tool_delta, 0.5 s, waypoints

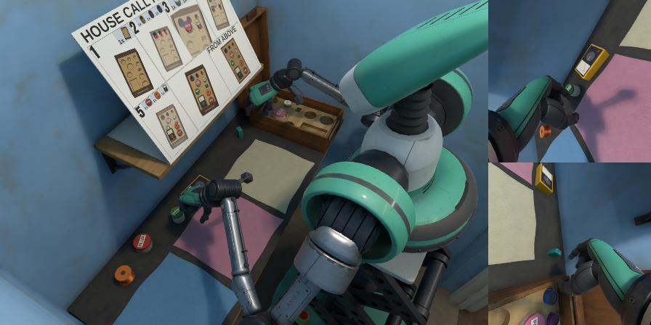R 26 797 941, -16 94 31, -93 -4 -37, 35, tips 15 12 125, 15 81 126, 7 43 74, -10 41 66, -22 39 59. L -160 826 512, -19 96 -18, 69 -1 -73, 18, tips 15 -24 124, 15 -70 125, 6 -43 74, -10 -40 66, -21 -39 60. Base. Camera 912, -2 76 65, 100 3 0

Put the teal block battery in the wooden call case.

R507559530492486482500t500500500i500500500m500500500r500500500l500500499 L500500500500500500501t500500500i500500500m500500500r500500499l500500500
